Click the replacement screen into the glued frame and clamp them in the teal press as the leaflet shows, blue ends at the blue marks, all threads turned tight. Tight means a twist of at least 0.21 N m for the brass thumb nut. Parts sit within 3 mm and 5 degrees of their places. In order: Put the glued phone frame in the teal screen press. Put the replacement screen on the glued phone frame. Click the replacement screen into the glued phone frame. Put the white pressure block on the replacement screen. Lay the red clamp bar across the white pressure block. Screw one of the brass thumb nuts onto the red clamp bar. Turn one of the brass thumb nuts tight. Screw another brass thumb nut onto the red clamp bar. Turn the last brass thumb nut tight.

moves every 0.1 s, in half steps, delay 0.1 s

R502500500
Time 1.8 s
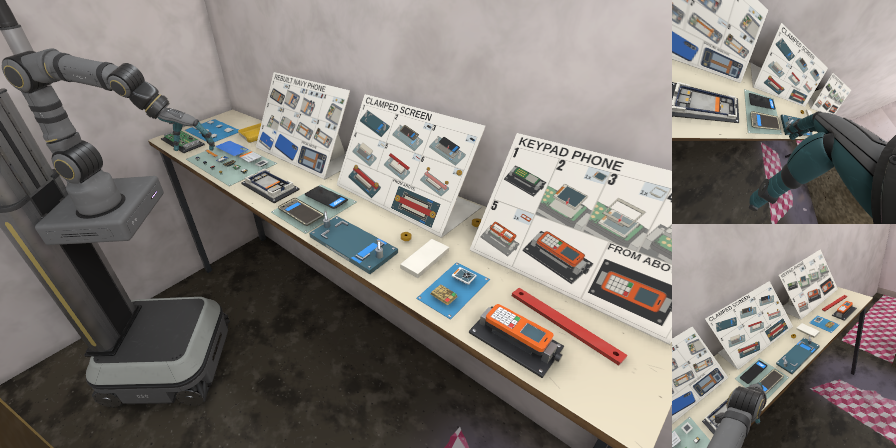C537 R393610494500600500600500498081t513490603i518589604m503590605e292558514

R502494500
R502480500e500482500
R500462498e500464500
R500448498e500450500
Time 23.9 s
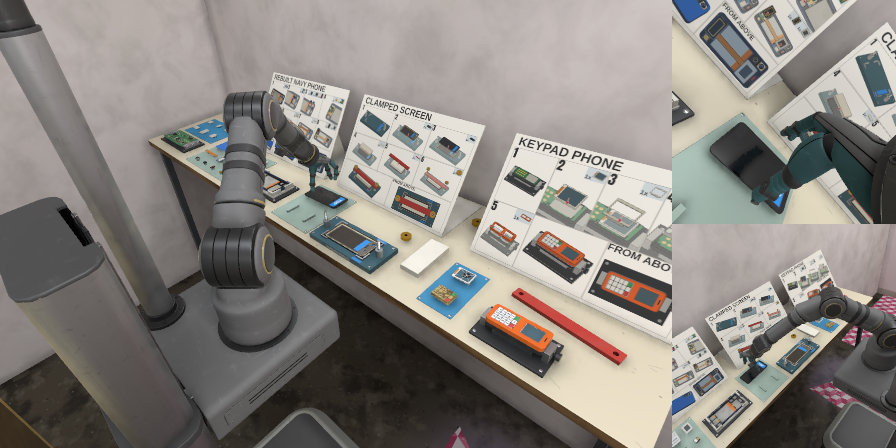C537 R475658512500600499569501572077t513494605i520582607m505585605e454569425

R502504500
hold
hold
R504514499
R506528499500502502500
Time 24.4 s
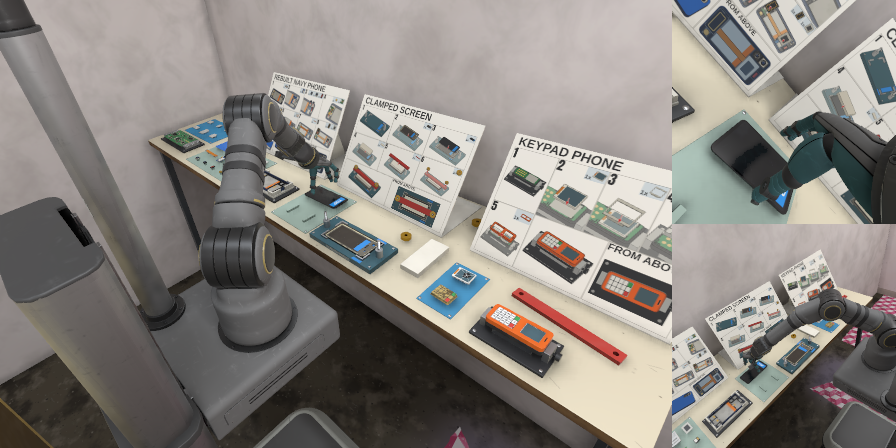C537 R475659512500600500569500572077t513494605i520582607m505585605e454570425

R506540499
R504538499
R504534499502500500500
R502526500
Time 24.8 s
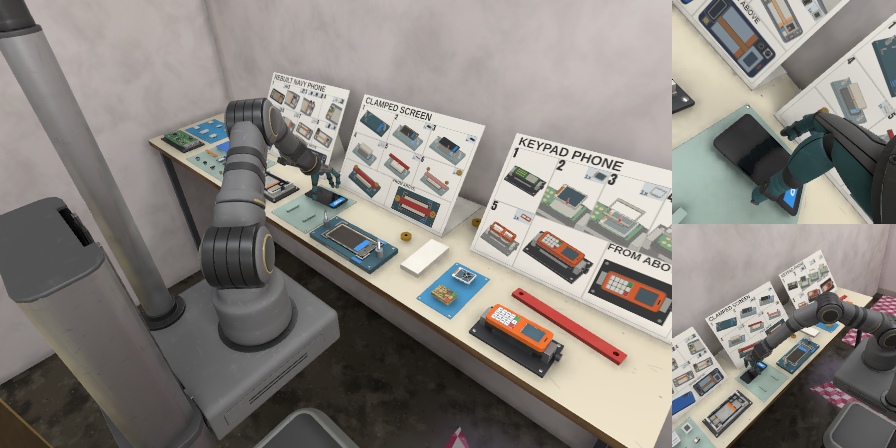C537 R476666512500600500570501572077t513494605i520582607m505585605e453574428

R501516498
hold
hold
hold
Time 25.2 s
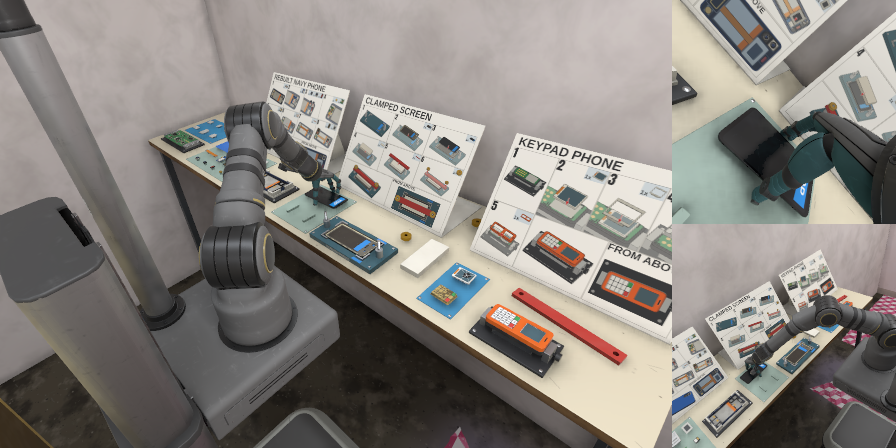C537 R476669512500600500570500572077t513494605i520582607m505585605e452575428

Rt500506500i500500499m500495500
Rt500511500i500495499m500489500
Ri500495499m500489500
Rt500503500m500495500
Ri500506499m500500499
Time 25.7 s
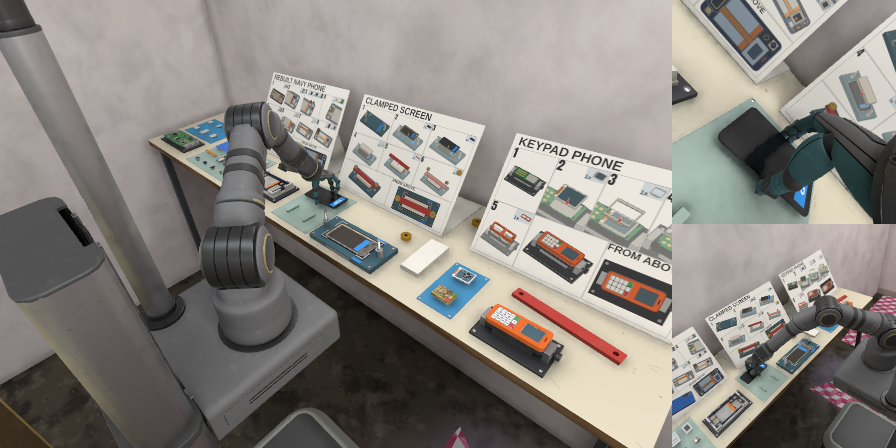C537 R476669512500600500570500572063t513501604i520577606m505577605e452575428

Rt500506501i500505500m500499500
Ri500503500
Rt500505500i500499500m500497500
Rm500497500
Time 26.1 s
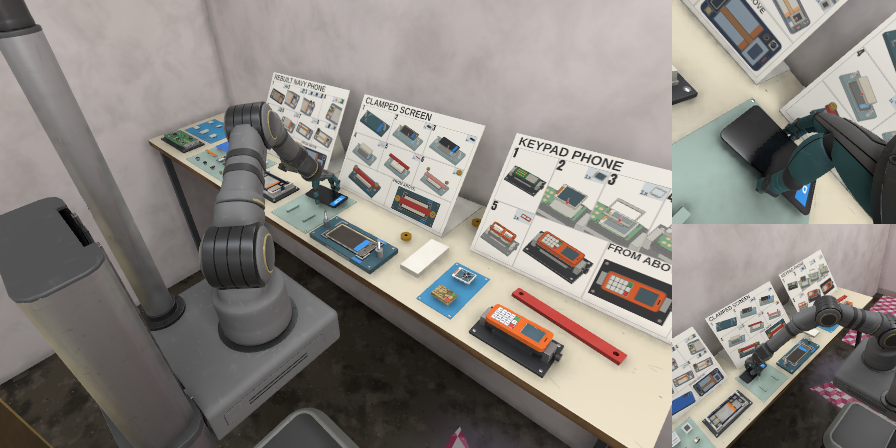C537 R476669512500600500570500572062t513505605i520582606m505576605e452575428

Rm500497500
Rt500503500i500498500m500497500
Rt500504500m500497500
R502486500i500498500
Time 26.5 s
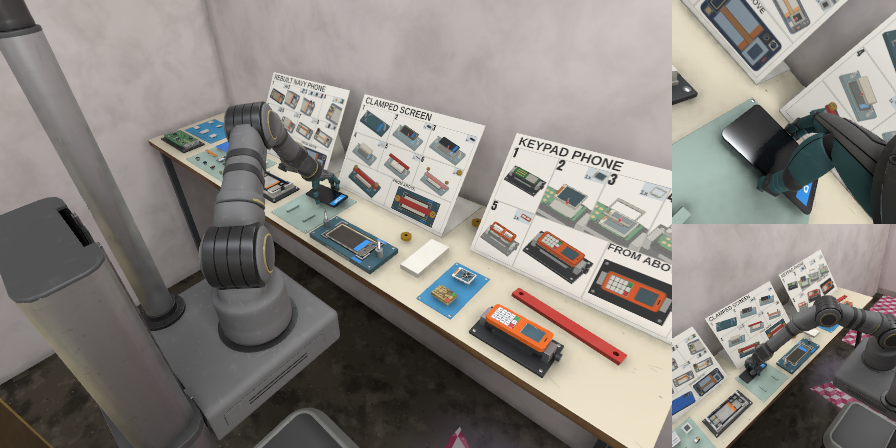C537 R476669512500600500570500572060t513505605i520580606m505575605e452575428

R502464500i500498500m500497500
R504438493t500504500
R507416480t500505500i500497501
R516414457500500502500m500498500
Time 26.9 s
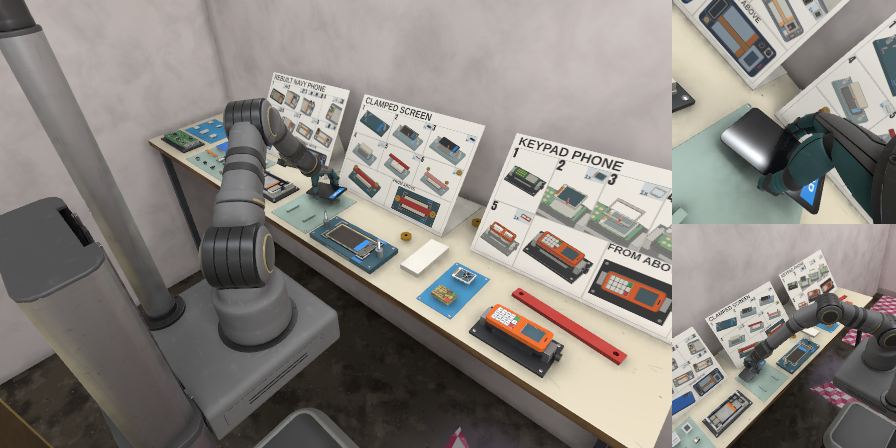C537 R476661512500600501570500572058t513506605i520580605m505572605e453569425

R524430430499500504500
R534456405i500496500
R538480389499502504500e511436429
R540496381
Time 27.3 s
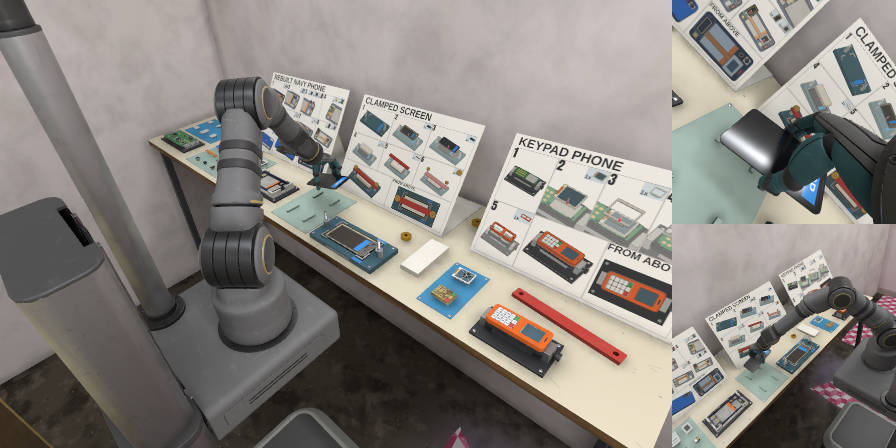C537 R480650498498600501569501572057t513506605i520579606m505572605e455555412

R542502378499502504500
R542504378499500504500
R542504378499500504500
R537506392499502504500
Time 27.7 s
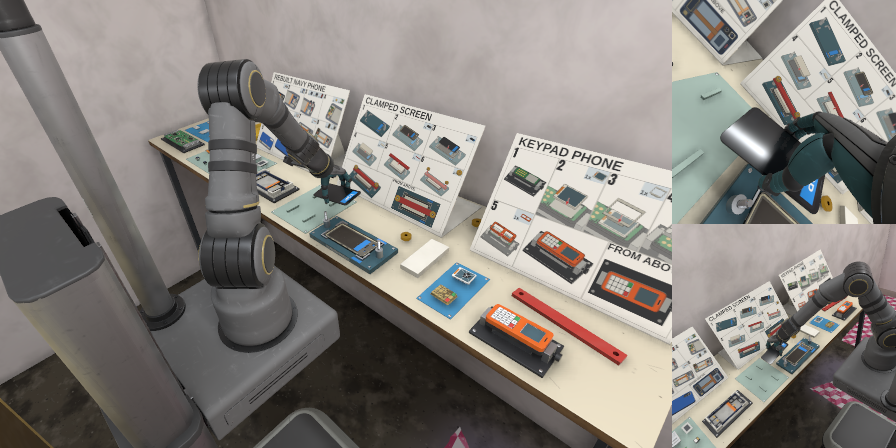C537 R487650476496600502570502572057t512506605i520579605m505572605e454547400

R527510417499502504500
R520514439
R516516449499500502500
R515520453499500502500e515496486
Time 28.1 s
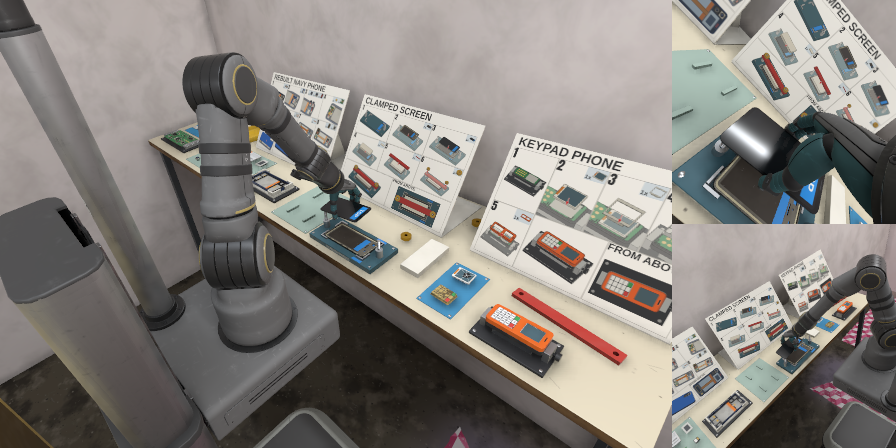C537 R492651462494600502570503571057t512506605i520579605m505572605e453545395

R514530459
R515540467
R509544479
R504542491
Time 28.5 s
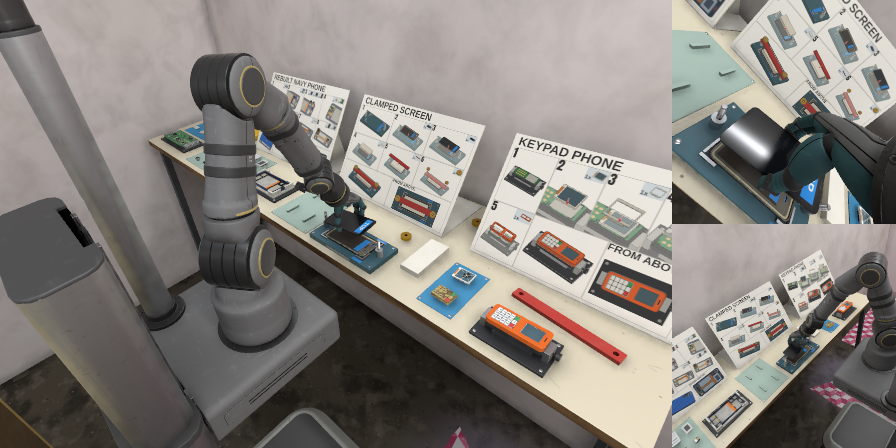C537 R494657454493600501570504571057t512506605i520579605m505572605e461545394

R501532496e538512513
Rt502505500e526508506
hold
R502500500
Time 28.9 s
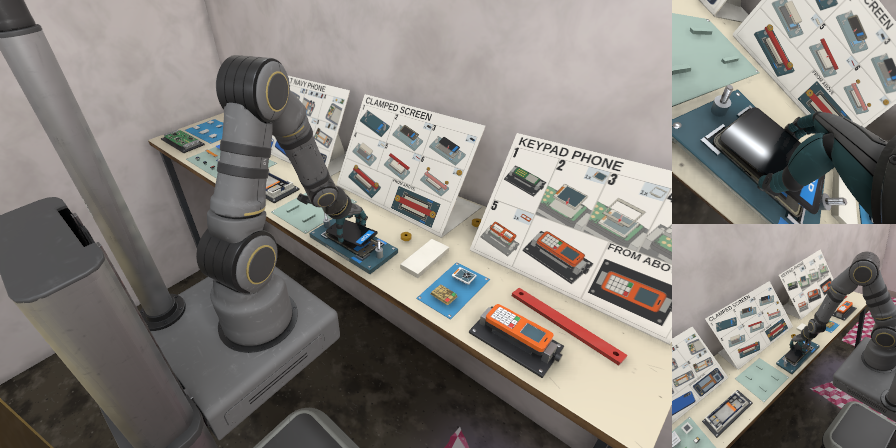C537 R494662454493600501570504571057t513506605i520579605m505571605e466547395

hold
hold
hold
R500504498503498497500t499505500
R500508498507498494500
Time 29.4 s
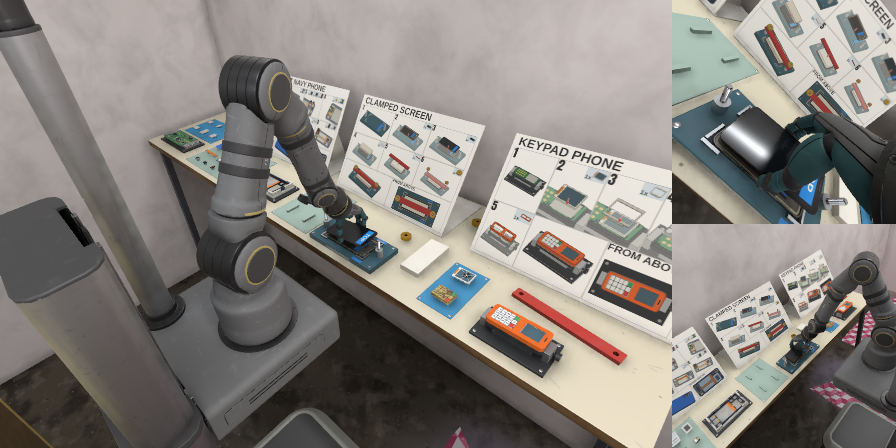C537 R494662454493600501570504571057t514506605i520579605m505571605e467547395

R500512498
R500510502
R500506500502500500500
hold
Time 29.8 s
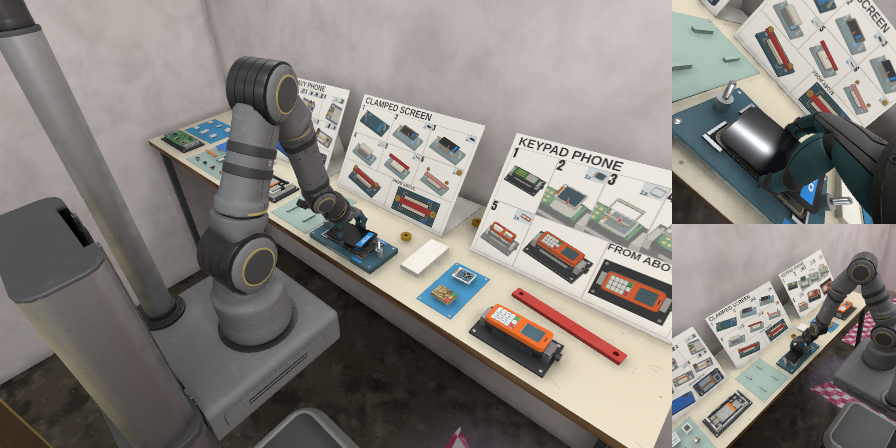C537 R494664454495600504570500572056t513506605i520579605m505571605e469548396

hold
hold
R500500500e507502496
Re509502496
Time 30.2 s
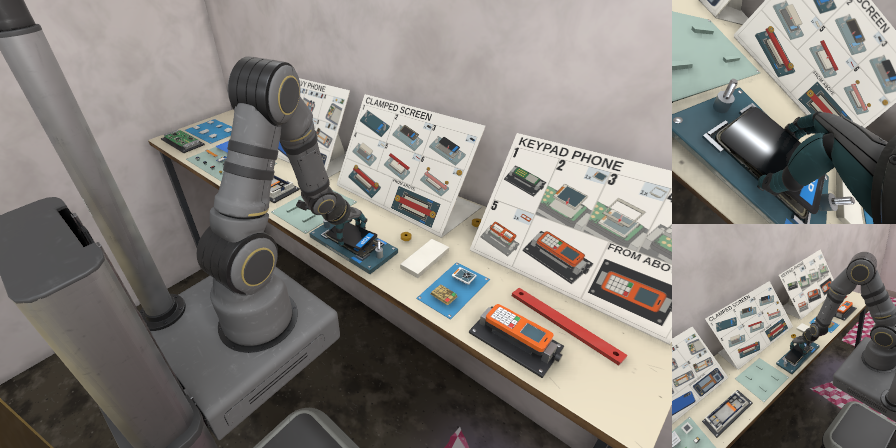C537 R494664454496600505570500572056t513506605i520579605m505571605e470548396

R500500500
hold
R500498502500502500500
hold
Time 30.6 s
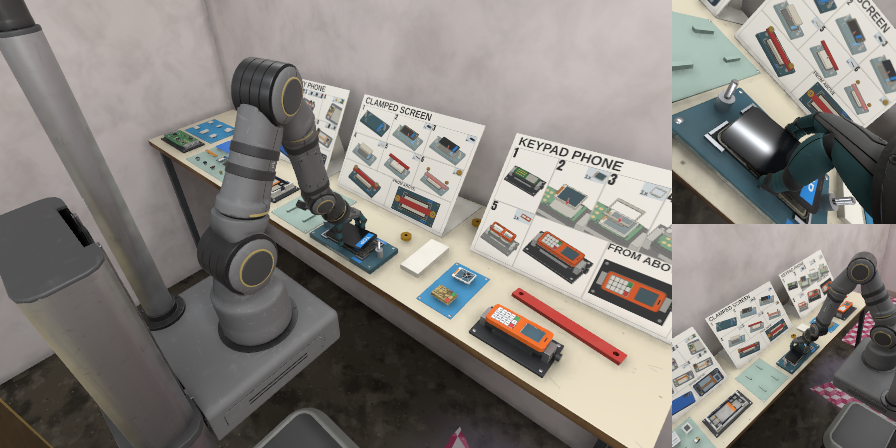C537 R494664454496600505570500572056t513506605i520579605m505571605e470548396

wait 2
Rt501503500
Rt500501500i500499500m500499500
Rt500499500i500501500m500501500
Rt500499500i500502500m500502500
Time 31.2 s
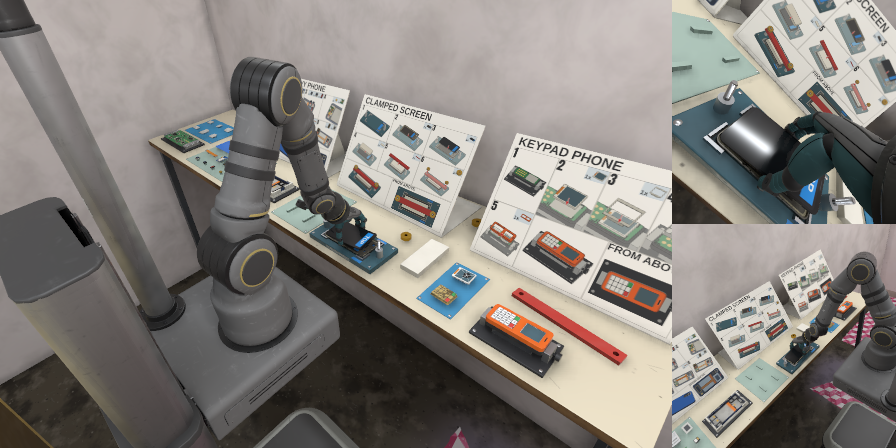C537 R494664454496600505570500571058t513505605i520580605m505572605e470548396

Rt500498500i500502500m500503500
Rt500498500i500502500m500503500
Rt500494500i500505500m500507500
Rt500488499i500507499m500513500
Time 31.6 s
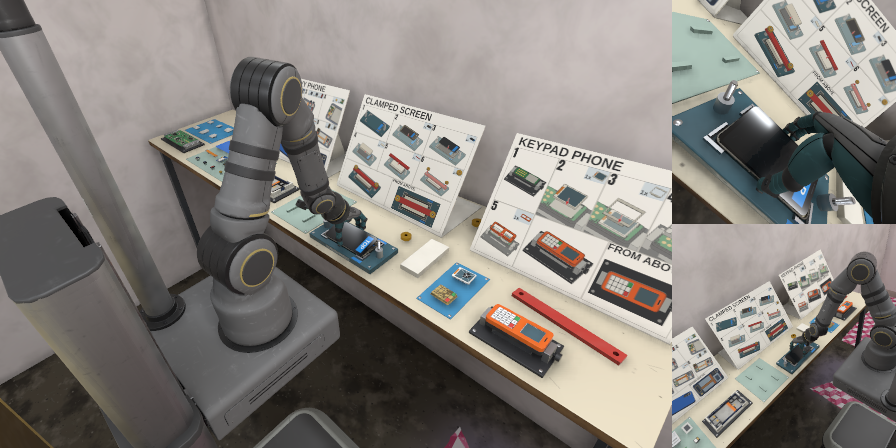C537 R494664454496600505570500571065t513502605i520584605m505576605e470548396

Rt500489499m500513500
R502500500t500492499m500513499
Rm500514499
Rm500516498
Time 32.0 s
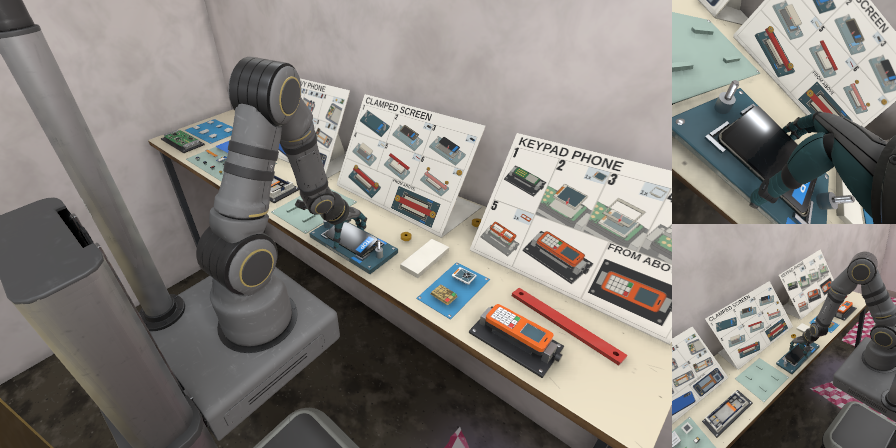C537 R493664454496600505570500571081t513490604i520589604m505580606e470548396

Rm500517498
Rm500510498
Rm500498500
Rm500494501
